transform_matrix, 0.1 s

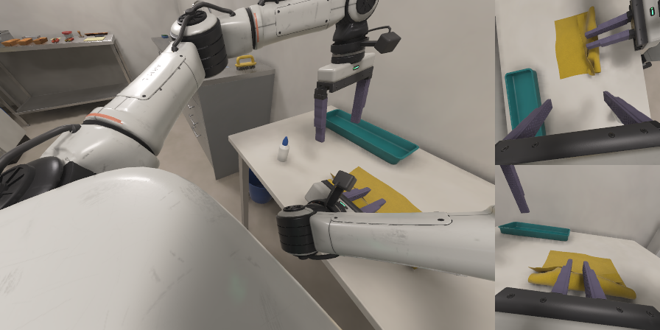R 499 34 52, 92 -24 -31, -25 -97 0, 26. L 590 195 136, 9 -23 -97, -97 22 -14, 128. Base. Camera 124 61 387, 48 53 -70, 75 -67 0
right matrix: 0.296 -0.248 0.922 0.499 -0.076 -0.969 -0.236 0.034 0.952 0.000 -0.305 0.052; gripper: 0.026
left matrix: -0.242 -0.966 0.091 0.590 -0.950 0.216 -0.227 0.195 0.199 -0.141 -0.970 0.136; gripper: 0.128
base: 0.000 0.000 0.000

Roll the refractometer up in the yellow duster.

right matrix: 0.296 -0.248 0.922 0.500 -0.075 -0.969 -0.236 0.033 0.952 0.001 -0.306 0.042
